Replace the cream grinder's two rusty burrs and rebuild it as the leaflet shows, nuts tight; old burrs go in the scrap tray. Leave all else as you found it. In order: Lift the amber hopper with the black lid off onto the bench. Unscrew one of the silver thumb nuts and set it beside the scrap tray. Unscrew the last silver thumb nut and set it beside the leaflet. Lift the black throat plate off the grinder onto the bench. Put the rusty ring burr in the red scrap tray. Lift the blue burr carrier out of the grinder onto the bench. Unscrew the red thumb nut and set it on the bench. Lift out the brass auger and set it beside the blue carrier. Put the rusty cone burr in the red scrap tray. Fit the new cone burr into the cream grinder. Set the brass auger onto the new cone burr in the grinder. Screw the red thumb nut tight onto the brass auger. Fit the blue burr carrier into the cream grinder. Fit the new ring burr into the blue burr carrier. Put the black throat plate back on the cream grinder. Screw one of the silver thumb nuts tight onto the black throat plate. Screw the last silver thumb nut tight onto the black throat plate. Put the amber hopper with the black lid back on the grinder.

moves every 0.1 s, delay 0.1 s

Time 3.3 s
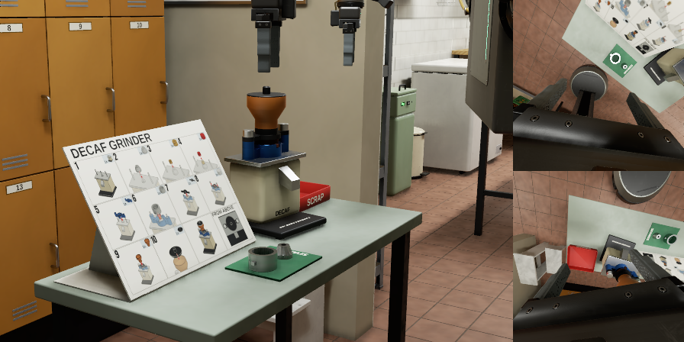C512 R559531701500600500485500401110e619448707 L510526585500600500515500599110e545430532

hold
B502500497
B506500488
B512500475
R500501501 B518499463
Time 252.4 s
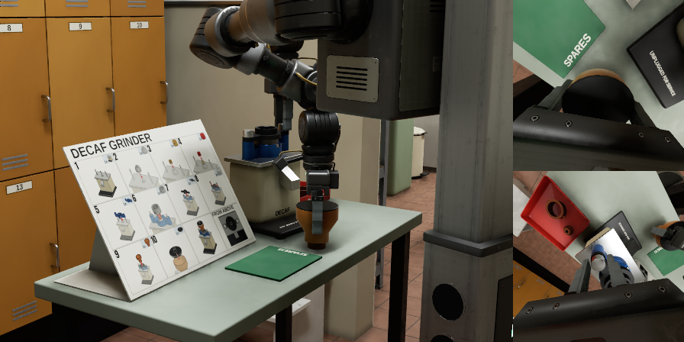C512 R520571704500600500562500421031e574473716 L537616646500600500506500600091e485514641

R500499500500460500500
R501500500500476500487
R501500500500489500500
R500500500
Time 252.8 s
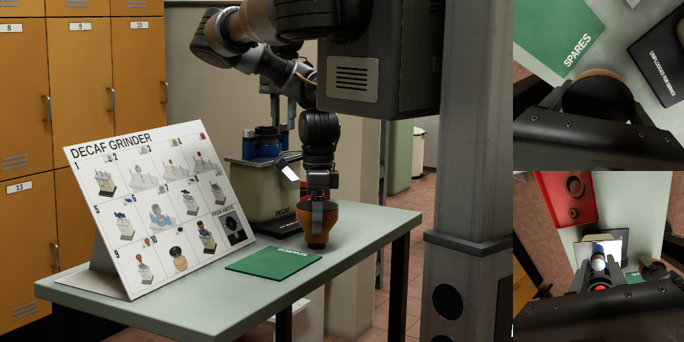C512 R520571704500600500587500451024e574471715 L537616646500600500506500600091e485514641

hold
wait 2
R500500500500503500490e500497499
R500500500500509500500
R500500500500513500500
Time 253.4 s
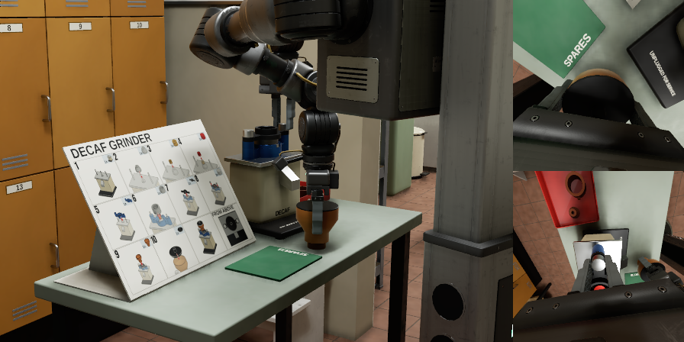C512 R520571704500600500586500450024e574470715 L537616646500600500506500600091e485514641

R500500500500515500500
R500500500500512500500
hold
R500500500500503500500
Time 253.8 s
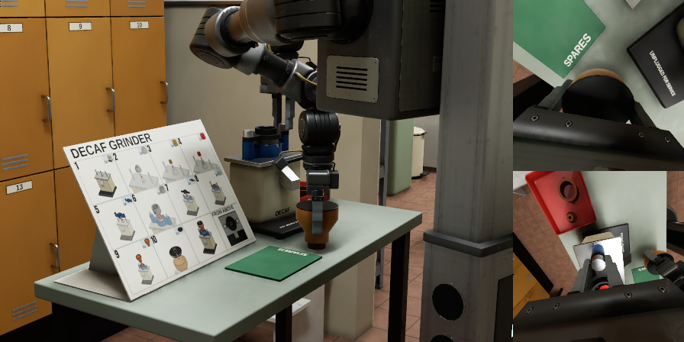C512 R520571704500600500577500436024e574471715 L537616646500600500506500600091e485514641

hold
hold
R500500500500501500515
hold
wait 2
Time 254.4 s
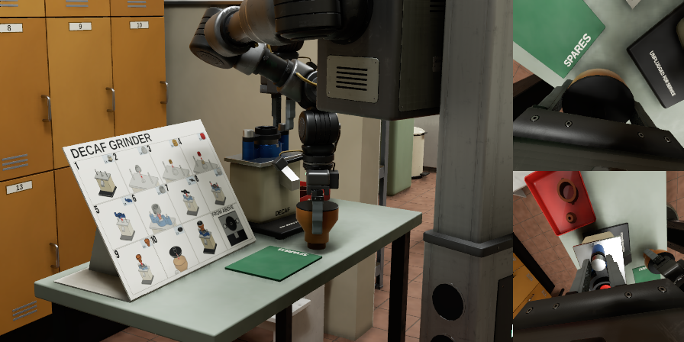C512 R520571704500600500576500435038e574471715 L537616646500600500506500600091e485514641

R500495499 L500495500
R500487499 L500487500
R503480503500501500540 L500474501
R509475508500500500540 L500461501
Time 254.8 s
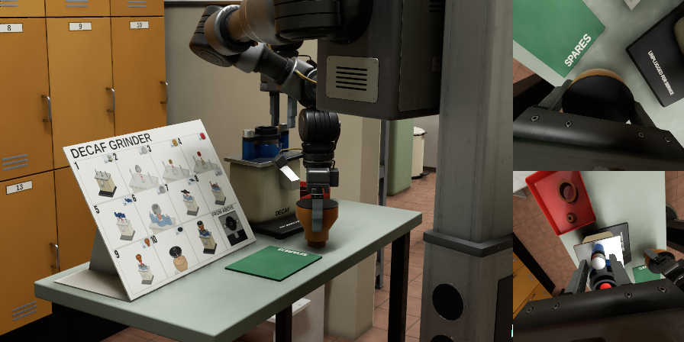C512 R520568704500600500576500435045e575469715 L537612646500600500506500600091e485510641

R518479518500500500540 L498451503
R528488530500500500540e531489513 L497447506499499500500
R535500537500500500528e535496516 L494447510499498500500
R538506540e536501517 L492448514500498500500
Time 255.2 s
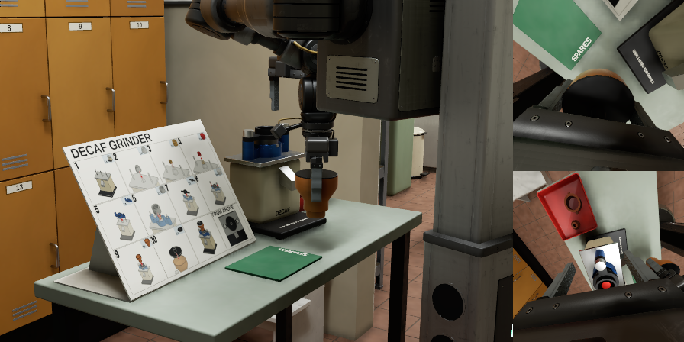C512 R529561712500600500576500435103e586464720 L536593648500600500505500600091e482493641

R538508540e535504516 L490448517500497500500
R537508539e536511517 L488451520500497500500
R532506534e533514515 L485453523500496500500
R525504526 L483455527500496500500
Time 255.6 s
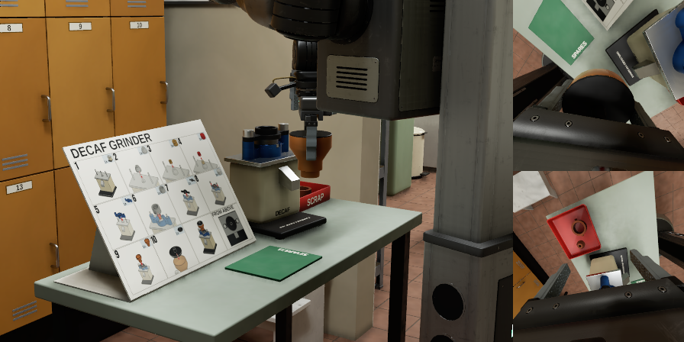C512 R544564728500600500576500435109e601468726 L532573655500600500501500600091e478477637

R515501516 L482458530500495500500e501462488
R507500507 L480461533500494500500e506460489
L477466535500494500500e507469491
L476470539500494500500
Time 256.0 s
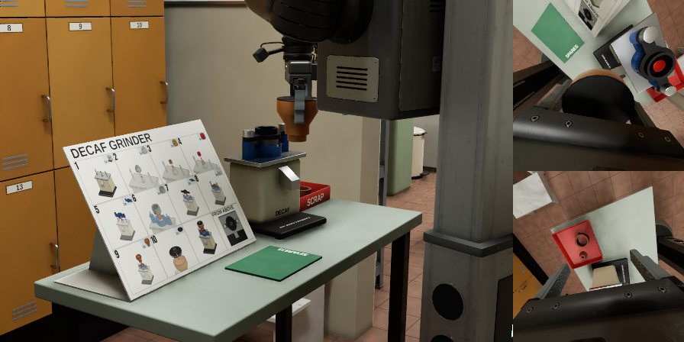C512 R549565734500600500576500435109e605469727 L524556668500600500493500600091e479462632

L474478542501493500500
L473486544501493501500
L475498539500493501500
R500500500 L481509531500495501500
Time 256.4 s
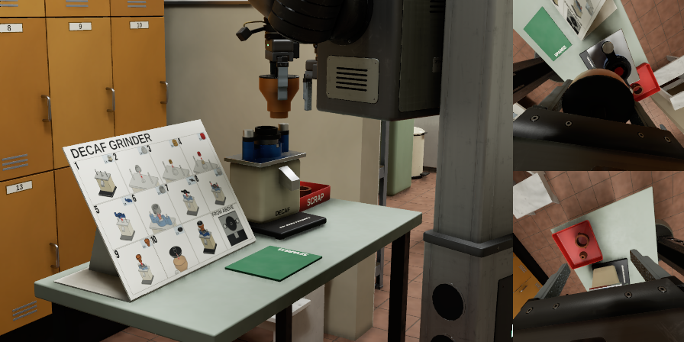C512 R549565734500600500576500435109e605469727 L514548684500600500484500599091e484461634

L488516519501497500500
L495517509
L498514502
hold
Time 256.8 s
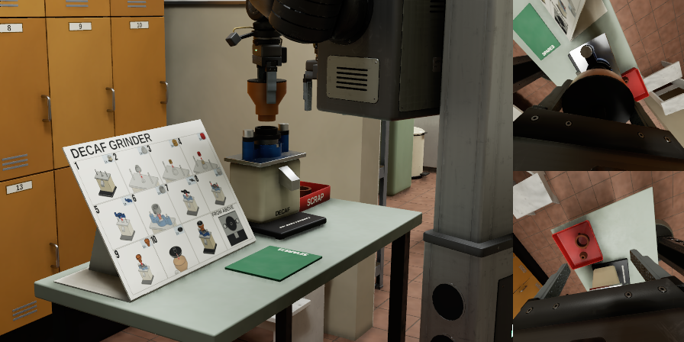C512 R549565734500600500576500435109e605469727 L510554692501600500480500598091e486466637

hold
hold
hold
L500501500
L500502501
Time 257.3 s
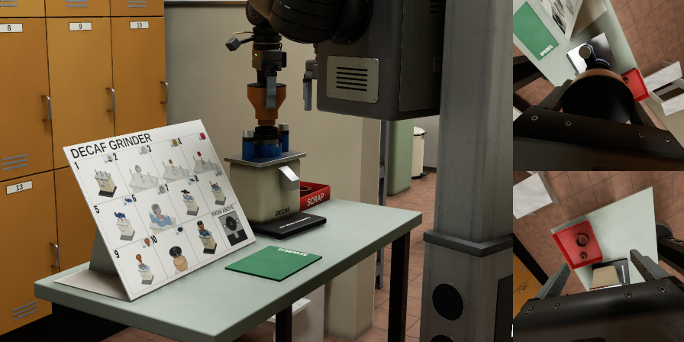C512 R549565734500600500576500435109e605469727 L510555691500600500480500598091e485466637

L500503501
L500504500
L500505499
L500505499
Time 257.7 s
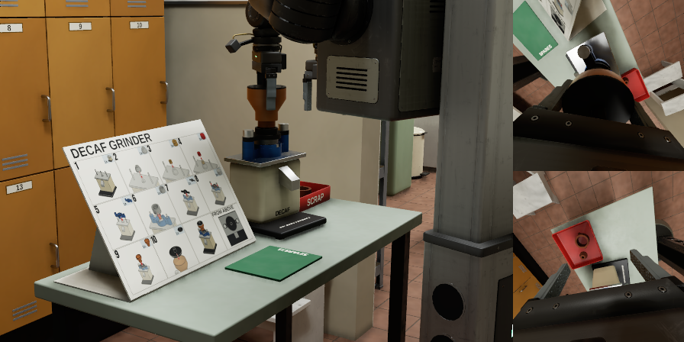C512 R549565734500600500576500435109e605469727 L510556692500600500480500598091e486467637

L500504500
L501505501
L501505501
L501505500
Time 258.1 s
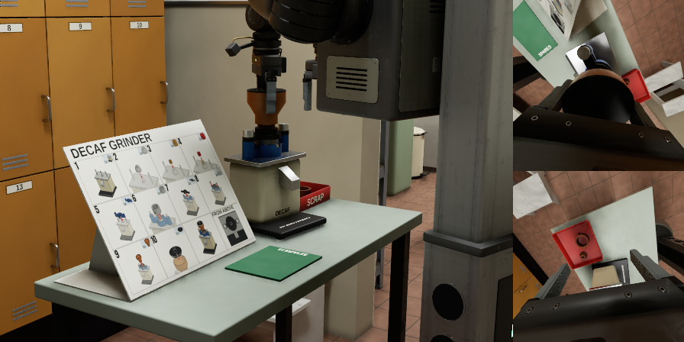C512 R549565734500600500576500435109e605469727 L510558692500600500480500598091e486469638

L500504500
L500504500
hold
hold
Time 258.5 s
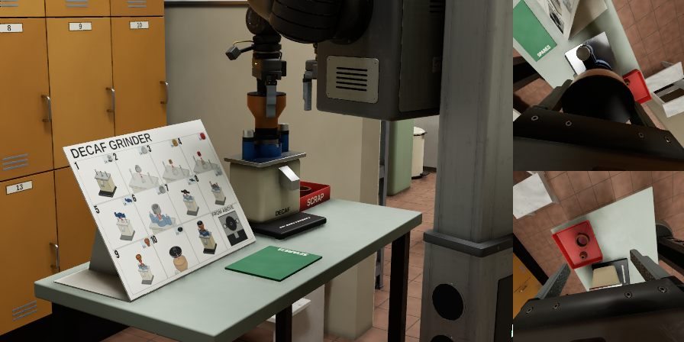C512 R549565734500600500576500435109e605469727 L510561692500600500480500598091e485470638

hold
L500500501500500500519
hold
hold
hold
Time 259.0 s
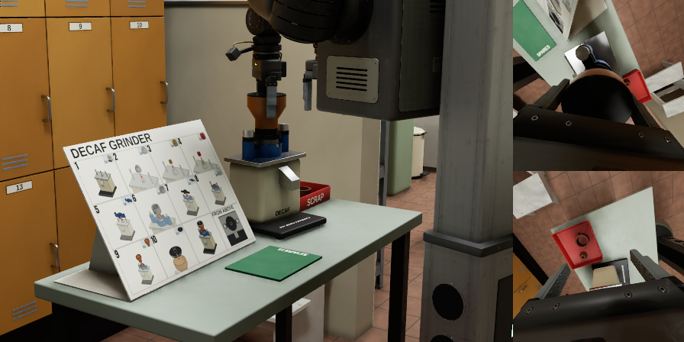C512 R549565734500600500576500435109e605469727 L510561692500600500480500598110e485470638

L500495499
L500487499
L500477499
L500470499
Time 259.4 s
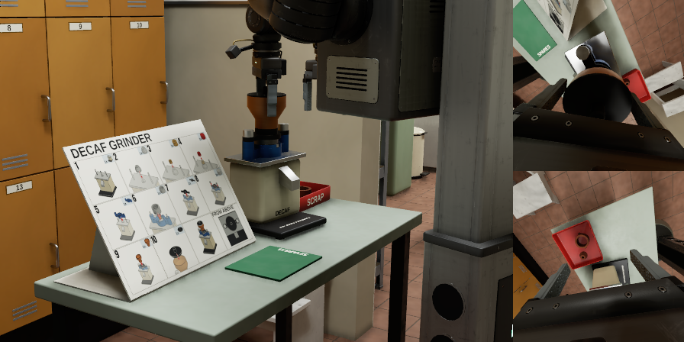C512 R549565734500600500576500435109e605469727 L510557692500600500480500598110e486467637

L500465498
L501463494
L501466482
L500474464e483469474
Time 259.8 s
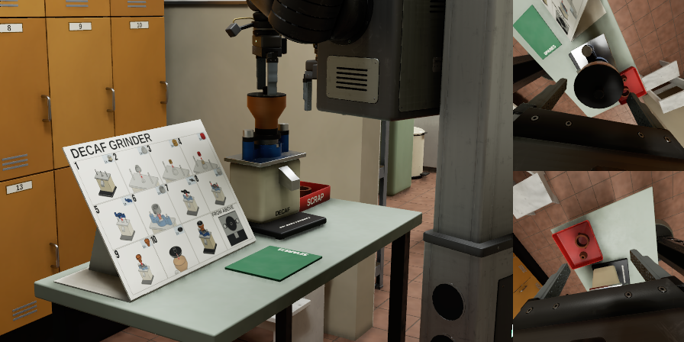C512 R549565734500600500576500435109e605469727 L510543690500600500480500598110e485458633

L500485449e473473469
L500497442
L500509442
L500518444
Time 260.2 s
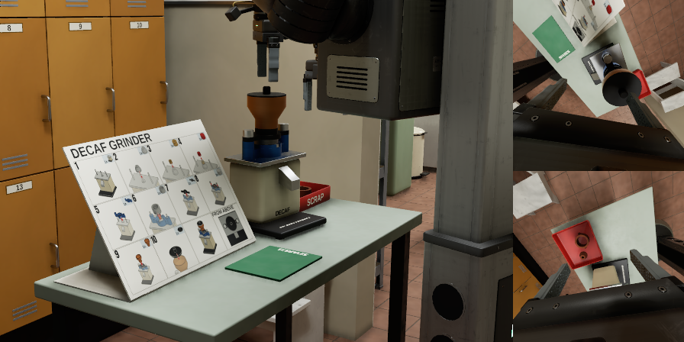C512 R549565734500600500576500435109e605469727 L510539670500600501480499598110e473451621

L501526448
L501531451
L501537453
L501540457
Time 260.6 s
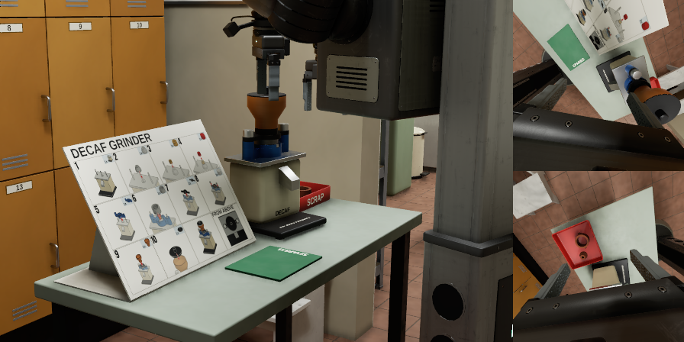C512 R549565734500600500576500435109e605469727 L510549650500600501480499598110e463457616

L501538465499500500500e491524505
L500531475
L501520486
L501509494
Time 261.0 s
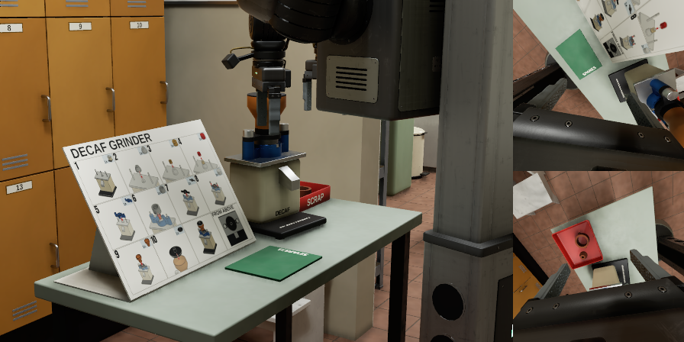C512 R549565734500600500576500435109e605469727 L510563637500600500480500598110e460466618

hold
hold
hold
hold
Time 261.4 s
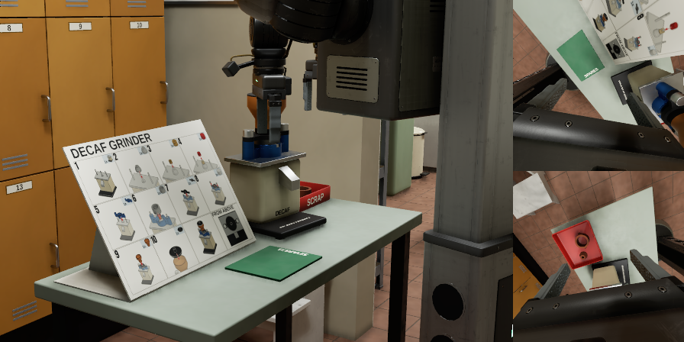C512 R549565734500600500576500435109e605469727 L510565636500600500480500598110e460466619

hold
hold
hold
hold
